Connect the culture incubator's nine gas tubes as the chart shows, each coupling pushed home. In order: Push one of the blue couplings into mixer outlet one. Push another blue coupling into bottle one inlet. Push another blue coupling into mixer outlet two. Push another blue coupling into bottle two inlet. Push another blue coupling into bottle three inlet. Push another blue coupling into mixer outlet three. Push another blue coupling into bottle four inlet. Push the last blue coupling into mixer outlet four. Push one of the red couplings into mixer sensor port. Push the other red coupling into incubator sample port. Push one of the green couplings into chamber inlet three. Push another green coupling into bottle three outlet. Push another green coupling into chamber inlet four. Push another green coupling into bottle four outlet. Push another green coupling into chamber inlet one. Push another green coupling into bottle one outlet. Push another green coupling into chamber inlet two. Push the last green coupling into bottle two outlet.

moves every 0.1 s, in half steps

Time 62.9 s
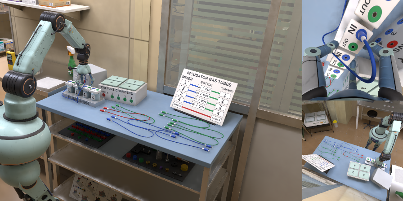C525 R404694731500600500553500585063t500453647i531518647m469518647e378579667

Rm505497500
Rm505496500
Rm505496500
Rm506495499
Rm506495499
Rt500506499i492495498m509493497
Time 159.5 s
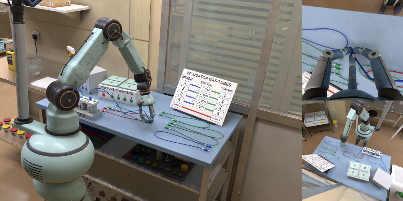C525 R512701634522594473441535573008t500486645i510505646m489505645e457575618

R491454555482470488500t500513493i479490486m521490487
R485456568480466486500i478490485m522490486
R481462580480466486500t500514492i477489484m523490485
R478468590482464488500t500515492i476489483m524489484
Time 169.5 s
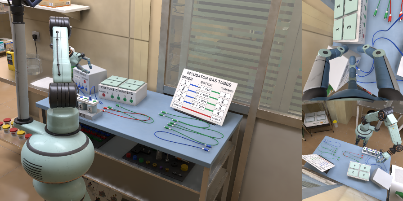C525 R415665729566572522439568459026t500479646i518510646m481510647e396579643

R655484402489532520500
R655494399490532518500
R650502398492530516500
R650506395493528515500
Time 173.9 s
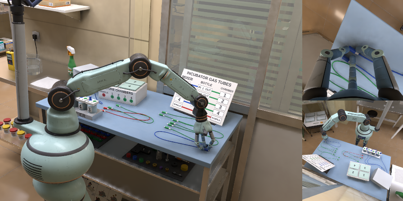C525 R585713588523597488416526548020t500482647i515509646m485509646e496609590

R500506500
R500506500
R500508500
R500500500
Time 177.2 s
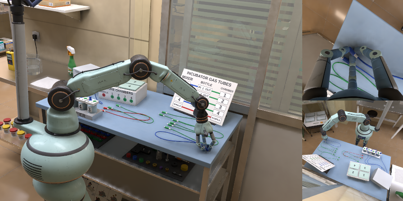C525 R586714588523596487416526548013t500484646i512506646m488507646e496610589

R500472500i491496495m509496495
R500464500i490496495m510495495
R500474500t500505498i489495494m512495494
R500492500t500506497i488495493m513495493
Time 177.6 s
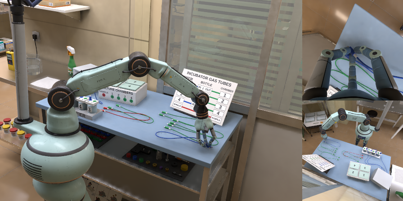C525 R585708588523597488416526548011t500486645i512505646m488506646e495607589

Ri486495493m514494493
Rt500507497i485495492m514494492
Rt500507497i484495492m516494491
Rt500508496i483494490m517493490
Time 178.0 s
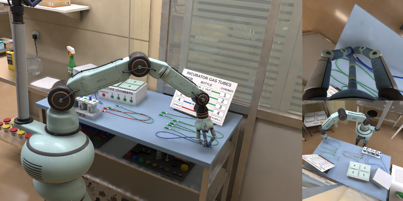C525 R585708588523597488416526548009t500487645i511505645m489506646e495607589

Rt500508496i482494490m518493489
Rt500509496i481493489m519492488
Rt500509495i480493488m520492487
Rt500510495i479493487m521492487
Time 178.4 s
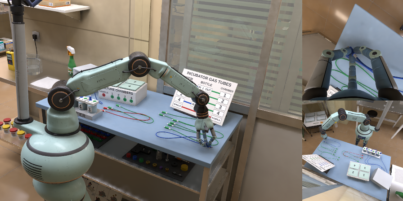C525 R585708588523597488416526548009t500488644i511505645m489505646e495607589

Ri478492486m522491486
R496494502500502500500t500511494i477492485m523491485
R489482507501506498500i476491484m524490484
R480468518504510498500t500512493i475491483m525490483
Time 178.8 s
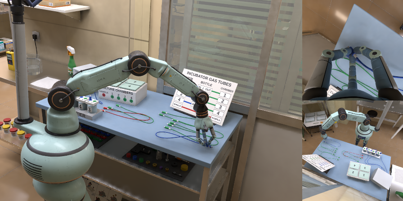C525 R585706588523596487417526550008t500488644i511505645m489506645e494605590

R468454526504516498500t500513493i474490483m526489482
R457444534507520498500i473490482
R443438544508524496500
R431436552511526496500i473491482m527489481
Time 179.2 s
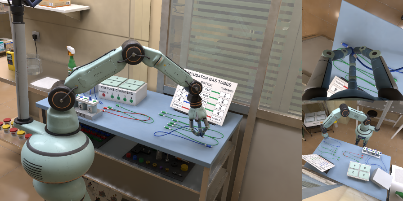C525 R575695595524596489426526562008t500489644i511505645m489506645e486592593

R421440559511526496500
R417448561511528499500
R413454566511528499500
R410458566511526499500
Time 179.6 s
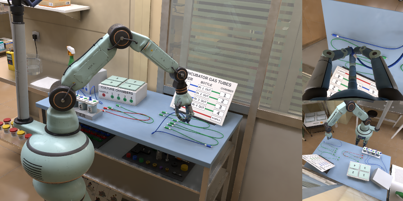C525 R557683609526596492441522578008t500489644i511506645m489506645e470576597

R408462565511524499500
R407464566511526499500t500511494i473490481m528490480
R406468565513526500500
R406472565514524499500
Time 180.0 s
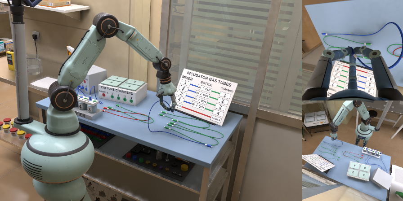C525 R537675623527596496458516589008t500489644i511506645m489506645e455565600

R403472565514524499500i473491482m527490481
R401472564513524500500
R401474564513522500500
R402476562514522499500t500510494i472491481m528490480
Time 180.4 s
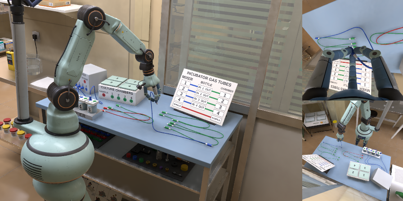C525 R516669637528596500474507596008t500489644i511506645m489506645e439558600

R404478561516522500500t500510495
R402478560516522500500
R401478558516522500500i473492482m527490481
R398478559517524501500
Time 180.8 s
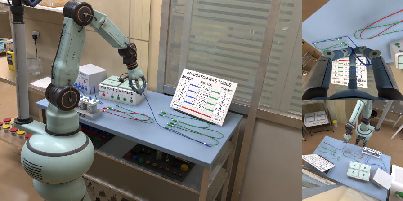C525 R495664649531595506491496600008t500488644i511506645m489506645e426554596

R398480559517522501500t500510495i472492481m528490480
R399482557517522501500
R396482554519522502500t500509495
R396484552519522502500m527491481
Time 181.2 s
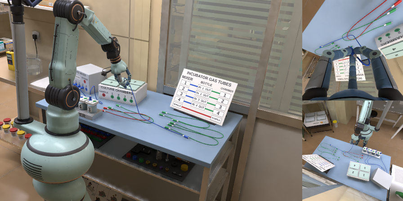C525 R472660662533594513508483598008t500489644i511506645m489506645e418552591

R401486548519520502500
R405490546519520502500
R406494542519520502500m528491480
R407496538519518502500i472492481
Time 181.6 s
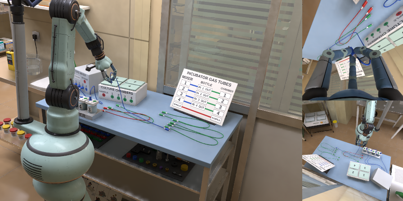C525 R451658671535591520524470592008t500489644i511506645m489506645e415551589

R410500535520518501500
R412506532522518502500t500508496m528491481
R419512527519516502500i472493481
R424516520519516502500
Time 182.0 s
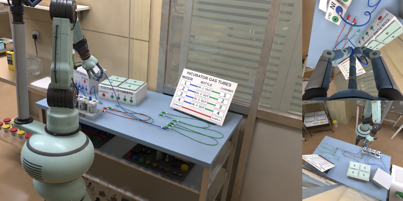C525 R433659678538588529536457583008t500488644i511506645m489506645e413551591

R427524513519516502500
R431530508516514503500
R438536503516514503500m528491480
R443540500519514502500t500507496
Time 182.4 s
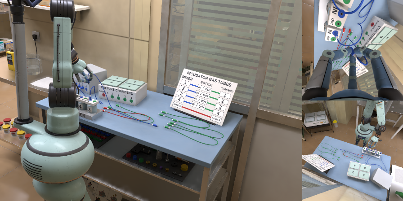C525 R418665680541584535545448572008t500489644i511506645m489506645e410553598

R451544496519514502500
R461542494516512503500
R468538495514510501500t500507497
R478532495513508500500
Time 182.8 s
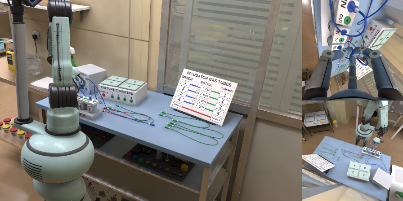C525 R409674679544580541552440561008t500488644i511506645m489506645e404555606

R484526497512506502500i471493481
R487520497509504502500
R491514498507504501500m529492480
R496508499
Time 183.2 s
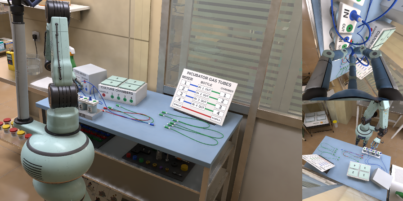C525 R406678679545577545555436554008t500488644i511506645m489506645e401557610

hold
R500502500t500506497
hold
hold
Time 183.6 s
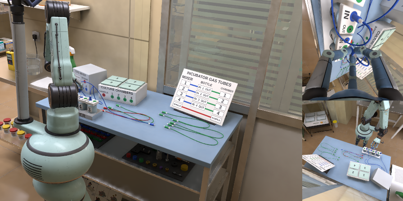C525 R405679679545577545555436554008t500488644i511506645m489507645e400557611

R502500501
R503504503
R503508505499500502500
R503510505496500502500
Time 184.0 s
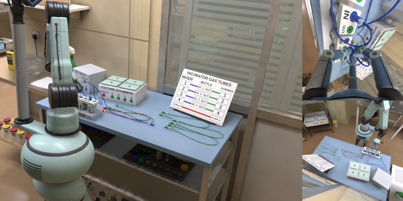C525 R406680680545577545555437554008t500488644i511506645m489507645e400558612

R502510504496500502500
R501510506497500503500t500516491i476486483m524485482
R502510507497500503500
R503510505
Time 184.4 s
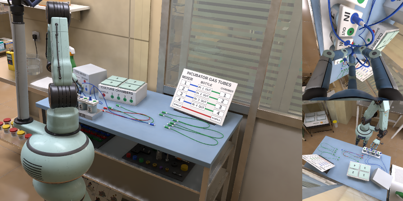C525 R407682681543579543556439556008t500488644i511504645m489505645e400558614

R503510505497500500500m525487482
R503508505496500502500
R502508504
R502510501
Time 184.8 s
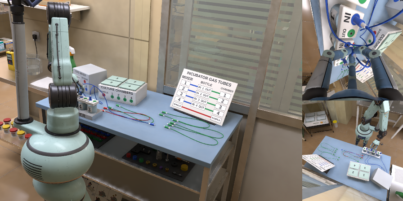C525 R407684682543580541557441557008t500488645i511504645m489505645e400559616

R500510500
R500510500
R500508500
R500508500
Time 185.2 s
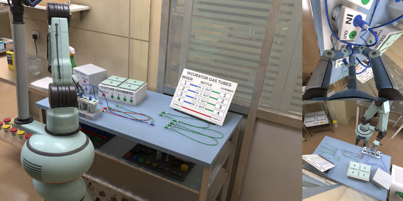C525 R407686682543580541557440557007t500490644i511504645m489505645e400560618

R502508501
R503510503
R503510503
R503512503
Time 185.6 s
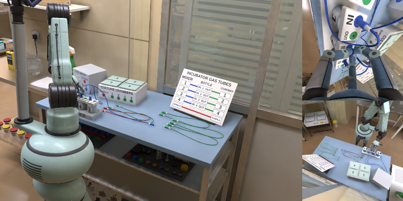C525 R407687682543580542557440557006t500490643i511504645m489506645e399561619

R505514504
R505514504
R505516504
R505518504
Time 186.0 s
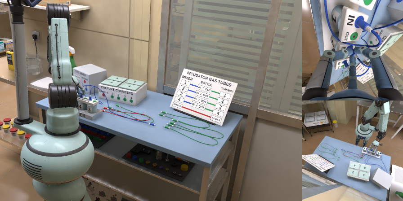C525 R407688682543580542557440557006t500491643i511505645m489506645e399561620

R505520504
R503516503
R505518504
R505520504
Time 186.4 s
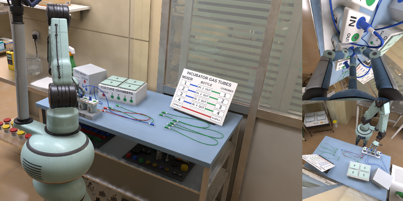C525 R407689682543580542557440556006t500492642i511507645m489508646e399562621

hold
hold
R503510505
R503500505t500509495i478487485m523485484
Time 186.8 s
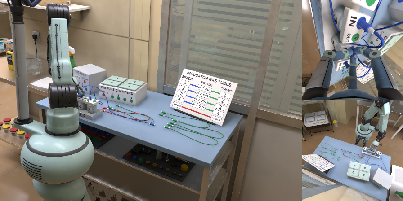C525 R407689682543580542557440556006t500492642i511506645m489507646e399562621

R503494503t500508496i480488487m521486486
R502488501t500507496i481490488m520488487
Rt500508496i482491489m519490488
R500492500i482493490m519491489
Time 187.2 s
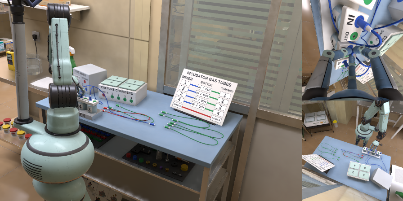C525 R407688682543581541557441557008t500489644i511503645m488504646e399561619

R500494500t500509495i483494490m518492489
hold
Rt500509495i483494490m518493489
R500498500t500505498i488497494m512496493
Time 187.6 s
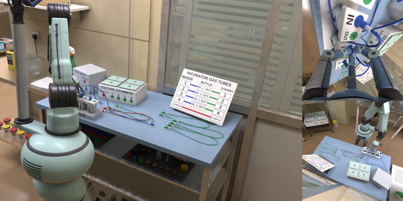C525 R407687682543581541557441557008t500488644i511503646m488504646e399561619

R500500500t500497500i499503498m502502498
Rt500492502i506507500m495506500
Rt500491502i507508500m494507500
R498498499t500491503i507508502m493506501
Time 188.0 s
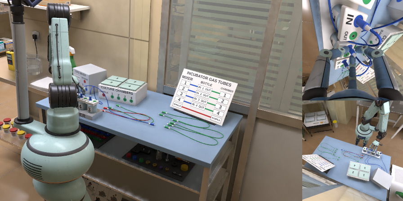C525 R408687682543580541557440557022t500480646i516509645m484509646e399561619

R498498499t500497501i504504501m496503501
R498494499i502502501
R498490499i501500500
R494484495i500499500m501499500
